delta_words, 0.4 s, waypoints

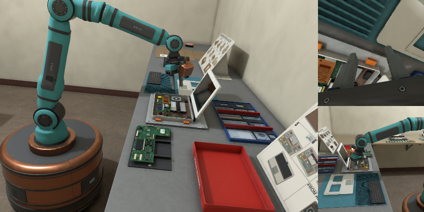R 140 428 1188, 20 97 -9, 76 -10 64, 47. Camera 478, 4 43 90, 100 -9 0

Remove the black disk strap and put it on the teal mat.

R left 4 up 3 near 120 tipaway 6 cw 27 tipleft 6
